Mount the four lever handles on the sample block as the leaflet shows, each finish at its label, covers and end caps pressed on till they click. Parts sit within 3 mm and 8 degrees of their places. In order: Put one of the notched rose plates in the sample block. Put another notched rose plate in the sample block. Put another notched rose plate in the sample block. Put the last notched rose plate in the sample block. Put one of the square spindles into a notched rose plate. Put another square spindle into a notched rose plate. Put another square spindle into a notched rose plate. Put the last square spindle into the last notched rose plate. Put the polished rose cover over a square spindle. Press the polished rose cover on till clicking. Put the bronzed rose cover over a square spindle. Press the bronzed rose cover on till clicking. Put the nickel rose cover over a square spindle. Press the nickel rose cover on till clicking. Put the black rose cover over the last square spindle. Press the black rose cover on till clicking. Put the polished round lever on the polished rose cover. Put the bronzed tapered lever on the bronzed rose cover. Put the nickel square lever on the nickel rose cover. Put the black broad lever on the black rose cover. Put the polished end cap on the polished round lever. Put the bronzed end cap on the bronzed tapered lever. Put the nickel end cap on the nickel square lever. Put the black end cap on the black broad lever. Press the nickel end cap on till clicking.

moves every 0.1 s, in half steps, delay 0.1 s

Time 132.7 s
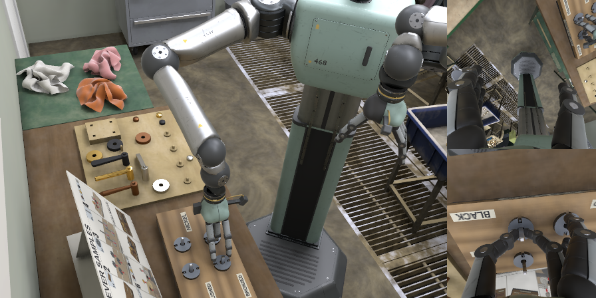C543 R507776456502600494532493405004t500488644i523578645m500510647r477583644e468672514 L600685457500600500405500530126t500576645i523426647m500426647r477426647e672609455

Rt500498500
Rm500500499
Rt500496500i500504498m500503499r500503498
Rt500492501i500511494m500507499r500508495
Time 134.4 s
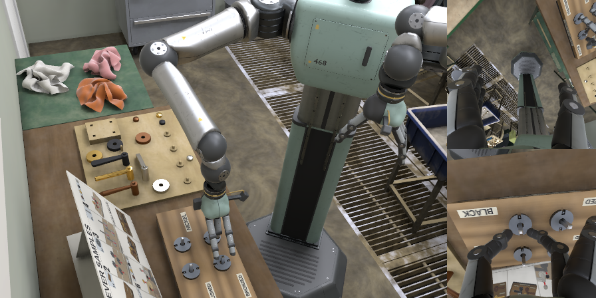C543 R507770456502600493532493405024t500475646i523603629m500517646r477602630e467669515 L599685457500600501405500530126t500576645i523426647m500426647r477426647e672609455

R501486502t500505499e504488492
R503492500
hold
hold
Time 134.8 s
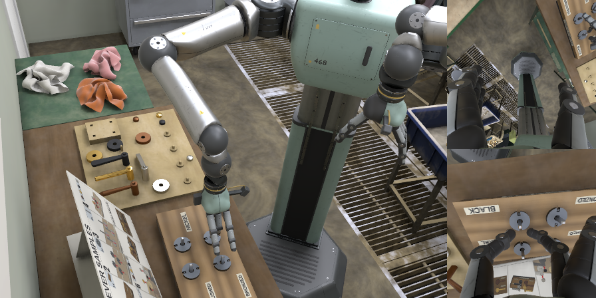C543 R507766456502600493532493405018t500481645i523603629m500517646r477602629e466667515 L600685457500600500405500530126t500576645i523426647m500426647r477426647e672609455

hold
Rt500492503i500496503m500508503r500496503
Rt500476506i500487510m500526506r500487510
Rt500454503i500479513m500538503r500478514
Rt500453498i500478513m500546497r500477514
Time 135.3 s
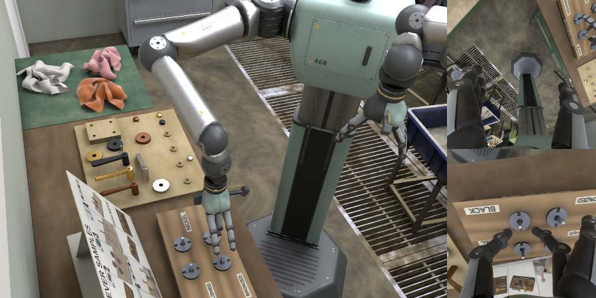C543 R508766456502600494532493405046t500469649i523595635m500533651r477595635e466667515 L600685457500600500405500530126t500576645i523426647m500426647r477426647e672609455

Rt500462494i500483509m500534495r500483509
Rt500480494m500520495
Rt500490497
Rm500503499
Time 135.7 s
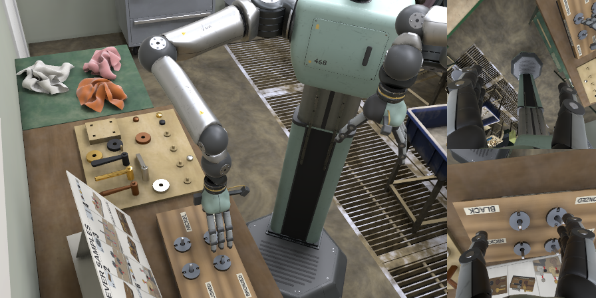C543 R507766456502600494532493405126t500428646i523575646m500572647r477575646e466667515 L600685457500600500405500530126t500576645i523426647m500426647r477426647e672609455

R500496503t500500499i500497500m500499500r500498500
R493488508t500505499i500494500m500495500r500494500
R486480514t500508499i500492500m500491500r500492500
R467478529500510500500t500509500i500491500m500490500r500490500
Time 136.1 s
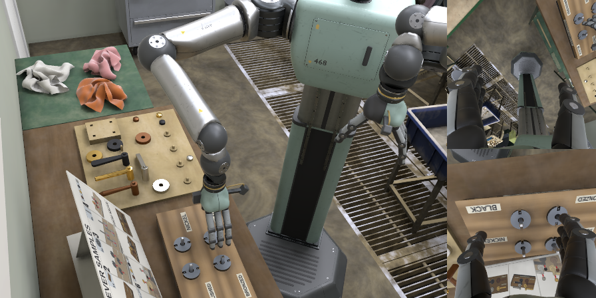C543 R506765457502600493532493405123t500429645i523570647m500569647r477570647e466666516 L600685457500600501405500530126t500576645i523426647m500426647r477426647e672609455

R447480545502520499500t500510500i500490500m500490500r500490500
R431486558502528499500t500508500i500490500m500490500r500490500
R423490564502532499500t500507500i500490500m500489500r500490500
R417494569503536500500t500506500i500490500m500489500r500489500
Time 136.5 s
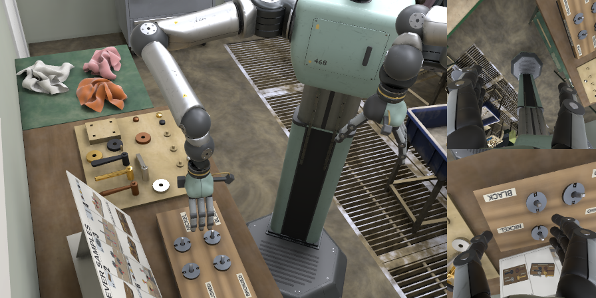C543 R494761467501600494516494402100t500439646i523557647m500557647r477557647e460664528 L600685457500600501405500530126t500576645i523426647m500426647r477426647e672609455

R417496569503536500500t500506500i500490500m500489500r500489500e475490581
R421500568503536497500t500507500i500490500m500491500r500490500e482488576
R422502565502534499500t500508500i500496500m500496500r500496500
R419504568503536500500t500509500i500496500m500497500r500496500
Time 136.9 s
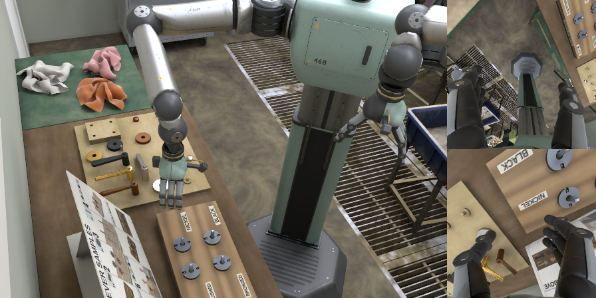C543 R476761482501600495489496401081t500446646i523545647m500544647r477545647e454662547 L599685457500600501405500530126t500576645i523426647m500426647r477426647e672609455

R419504568503536500500t500509500i500497500
R421504568502534499500t500501500m500497500
R421506568502534499500t500498500i500500499m500499500
R421508568503534500500t500501499i500499499
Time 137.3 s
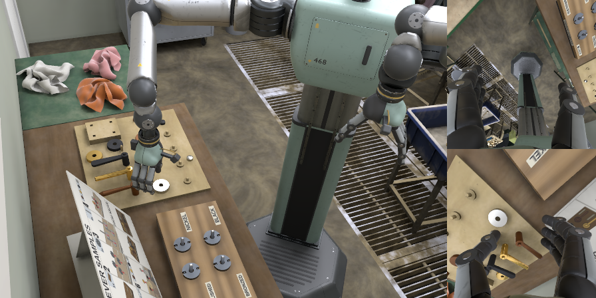C543 R458763497501600497463497407072t500453646i523543647m500542647r477542647e453661564 L599685457500600501405500530126t500576645i523426647m500426647r477426647e672609455

R420508567501536502500t500504499
R420510567501536502500
R421510568503534500500t500504500i500497501m500497500r500497500
R421512568502534499500t500501500i500500501m500500499r500500499
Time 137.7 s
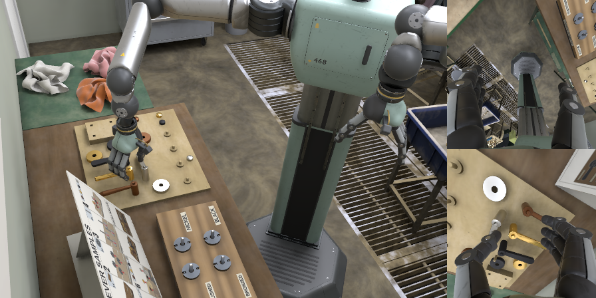C543 R440765511501600498439499420069t500455645i523542646m500542647r477542647e454660576 L599685457500600500405500530126t500576645i523426647m500426647r477426647e672609455

R420512567500534500500t500501500
R421516568501534502500i500501500m500501500r500501500
R423518567501534502500
R425522566501534502500
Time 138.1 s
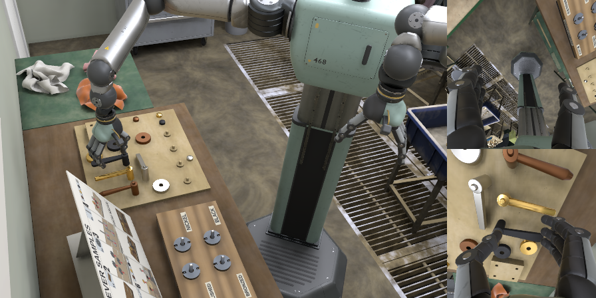C543 R423769526501600499421500439068t500456645i523542647m500542646r477542646e455660582 L599685457500600500405500530126t500576645i523426647m500426647r477426647e672609455

R426524562501532502500
R440524550501524502500
R459522538501514502500
R474518526
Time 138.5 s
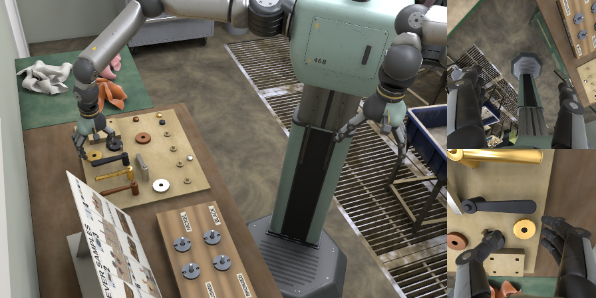C543 R408775538501600499410500456068t500456645i523542647m500542647r477542647e455661580 L599685457500600500405500530126t500576645i523426647m500426647r477426647e672609455

R487514513
R496508508
R501504504
R503502500500502500500
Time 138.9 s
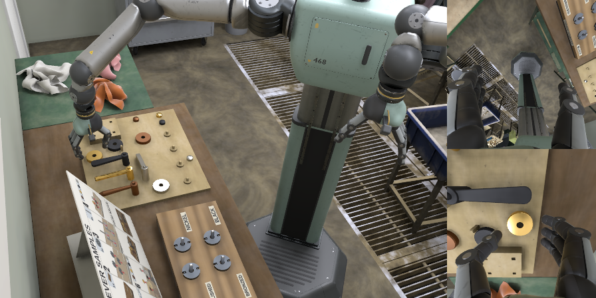C543 R405778541500600500409500458068t500456645i523542647m500542647r477542647e454663578 L599685457500600500405500530126t500576645i523426647m500426647r477426647e672609455

hold
hold
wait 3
R504496502
R506496501
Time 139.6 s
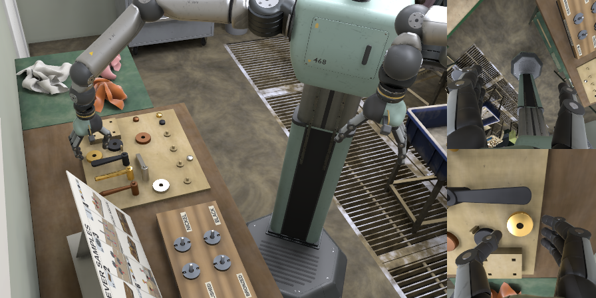C543 R405778541501600500409500458068t500456645i523542647m500542647r477542647e454663577 L599685457500600500405500530126t500576645i523426647m500426647r477426647e672609455

hold
hold
hold
R504510502
R505522503
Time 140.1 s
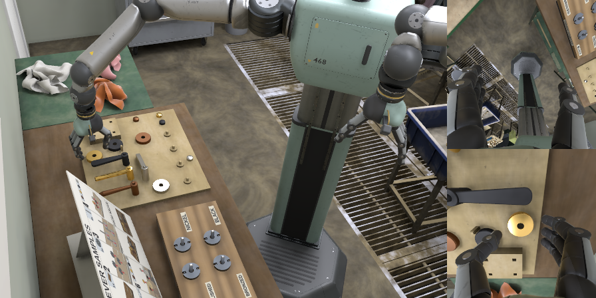C543 R405778540501600500409500458068t500456645i523542647m500542647r477542647e454663577 L599685457500600500405500530126t500576645i523426647m500426647r477426647e672609455

R505526503
R504522502
R501516502
R503508500
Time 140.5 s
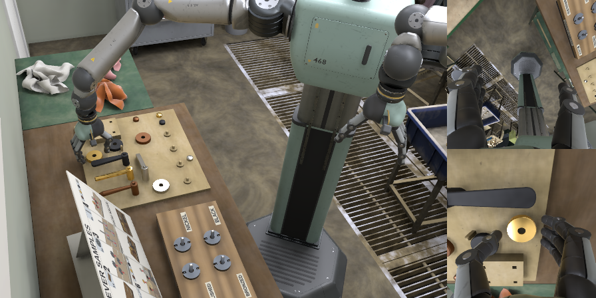C543 R406784541501600500409501458068t500456645i523542647m500542647r477542647e454665575 L599685457500600500405500530126t500576645i523426647m500426647r477426647e672609455

R503502500
hold
hold
Rt500502500i500498500m500498500r500498500
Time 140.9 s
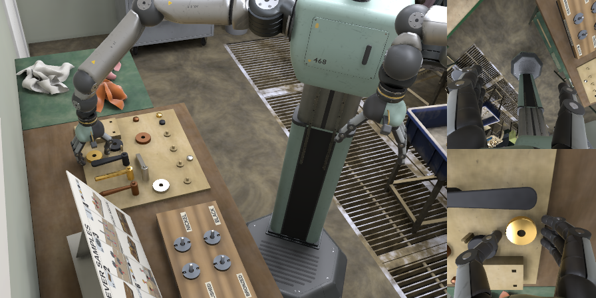C543 R406785541500600500409500458068t500456645i523542647m500542647r477542647e454666574 L599685457500600500405500530126t500576645i523426647m500426647r477426647e672609455

Rt500505500i500495500m500495500r500495500
Rt500508500i500491500m500492500r500492500
Rt500511500i500488500m500489500r500490500
Rt500512500i500488500m500488500r500489500
Rt500501500i500488500m500492500r500488500
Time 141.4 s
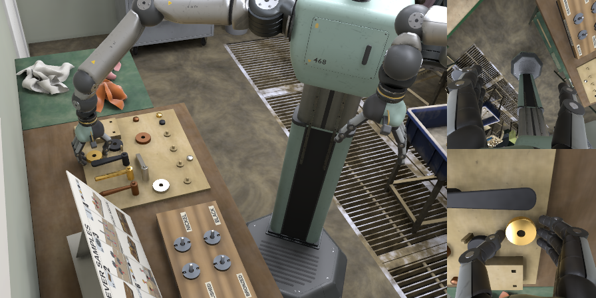C543 R406785541500600500409500458053t500464645i523536647m500534647r477533647e454666575 L599685457500600500405500530126t500576645i523426647m500426647r477426647e672609455

Rt500498500i500489500m500500499r500495500
Ri500495500r500495500
Rt500504499i500499499m500498499r500499499
Rt500511498i500497499m500494500r500496499
Rt500517496i500494498m500491499r500493498
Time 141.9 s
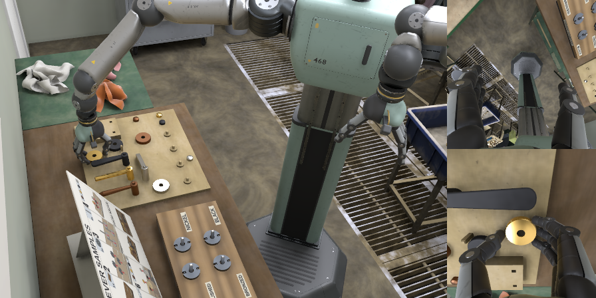C543 R406785541500600500409500458054t500463645i523526647m500534646r477525647e454666575 L599685457500600500405500530126t500576645i523426647m500426647r477426647e672609455

Rt500518496i500492498m500490499r500492498
Ri500492498m500489498r500491498
Rm500488498
hold
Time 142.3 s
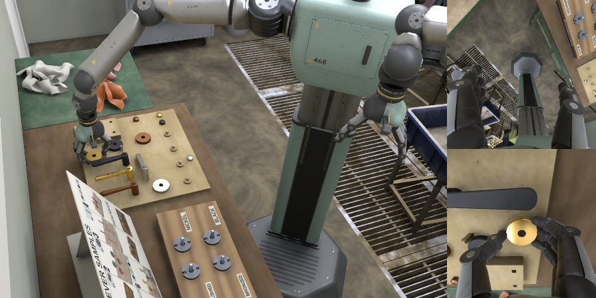C543 R406785541500600500409500458051t500466645i523525646m500534647r477524646e454666574 L599685457500600500405500530126t500576645i523426647m500426647r477426647e672609455

hold
R505488503
R508474507
R519454508
R533436506500498500500
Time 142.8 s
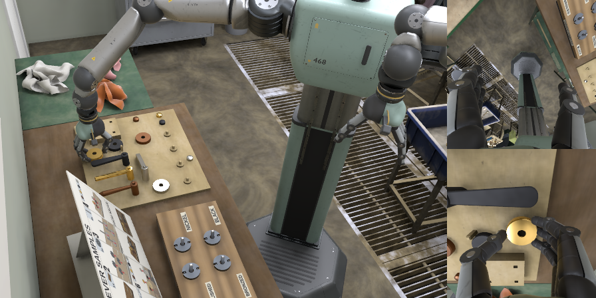C543 R407782541500600500409500458050t500466645i523525646m500534647r477524646e454664576 L599685457501600501405500530126t500576645i523426647m500426647r477426647e672609455

R552430491500494500500
R566430470500488500500
R572442450500484500500
R572456437500484500500
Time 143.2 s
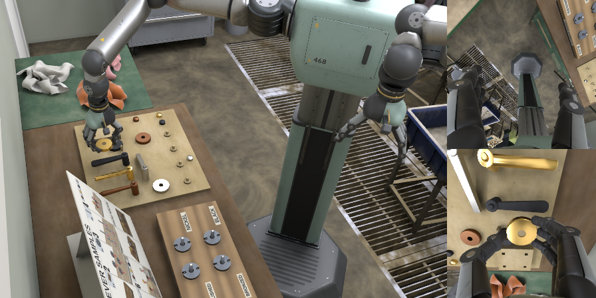C543 R418767537500600500412500453050t500466645i523525646m500534647r477524646e457658588 L600685458500600500405500530126t500576645i523426647m500426647r477426647e672609455

R570466428502482499500
R570474424502482499500
R569478419499482498500
R566482419499482498500
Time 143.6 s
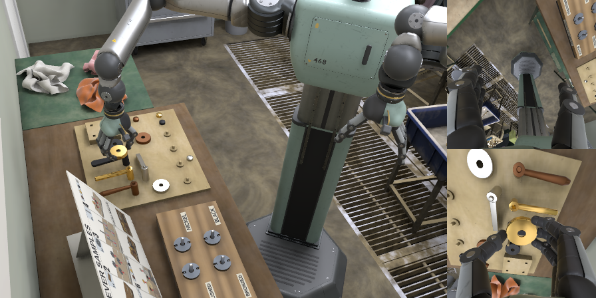C543 R433761521500600500419500441050t500466645i523525646m500534647r477524646e456658585 L599685457501600501405500530126t500576645i523426647m500426647r477426647e672609455

R569486416500482500500
R566490416500482500500
R566492413499480498500e490512421
R563496416500482500500
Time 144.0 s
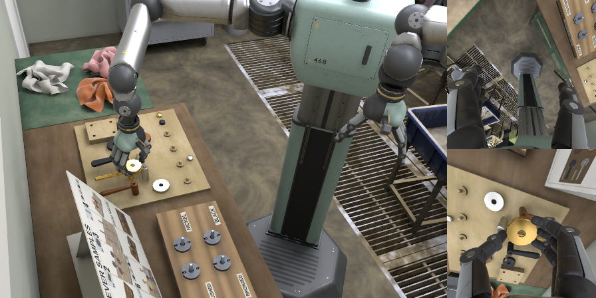C543 R447758503500600500428500430050t500466645i523525646m500534647r477524646e453661573 L599685457500600500405500530126t500576645i523426647m500426647r477426647e672609455

R564496413500482500500
R562500414500482500500
R559500414500482500500
R562500414500482500500e516506405
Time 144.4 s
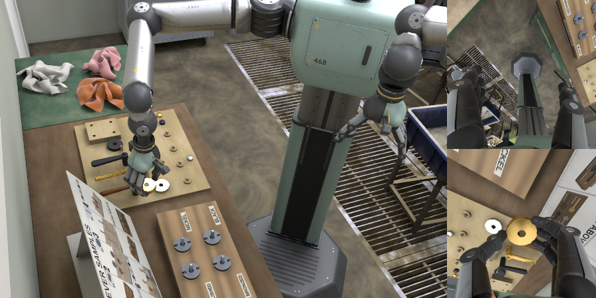C543 R460758483500600500439500421050t500466645i523525646m500534647r477524646e453664554 L599685457500600500405500530126t500576645i523426647m500426647r477426647e672609455

R561502413499482498500e522500403
R562504411497482500500e528494398
R559506414498482501500e535490397
R558506412498482501500e542498402
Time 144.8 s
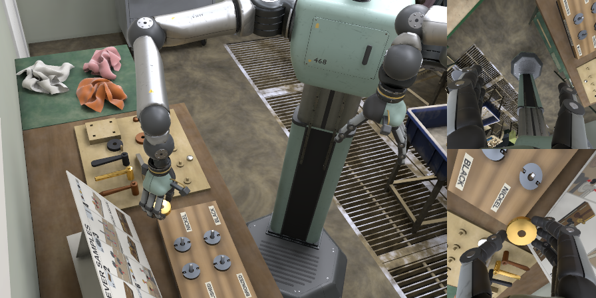C543 R472760464500600500450500413050t500466645i523525646m500534647r477524646e457664534 L599685457500600500405500530126t500576645i523426647m500426647r477426647e672609455

R558508415500482500500e550506403
R558512415500482500500
R558514412498482501500e565504409
R556516416498484501500e573498408
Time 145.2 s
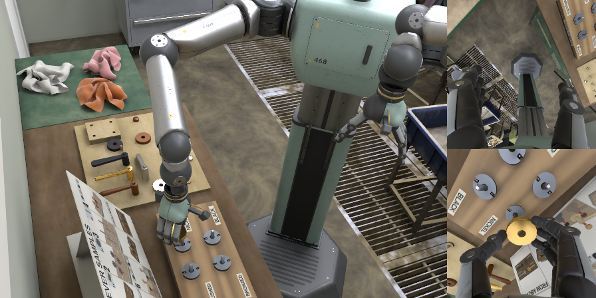C543 R484762444501600500462501407050t500466645i523525646m500534647r477524646e468664513 L599685457500600500405500530126t500576645i523426647m500426647r477426647e672609455

R546512430498486501500
R534510447497492500500
R522510467499496498500
R513506482
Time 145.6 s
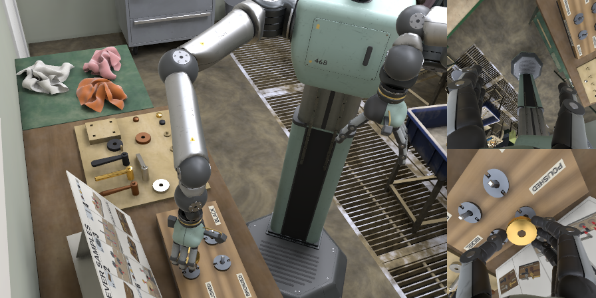C543 R493766430500600500470500405050t500466645i523525646m500534647r477524646e481665498 L600685457500600501405500530126t500576645i523426647m500426647r477426647e672609455

R507506492
R504504499498500501500
hold
hold
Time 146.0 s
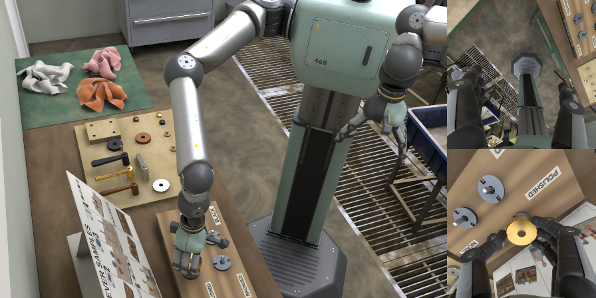C543 R494767427500600500471500404050t500466645i523525646m500534647r477524646e484666495 L600685457500600500405500530126t500576645i523426647m500426647r477426647e672609455

R500498503
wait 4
R500498503
hold
hold
R501498504
hold
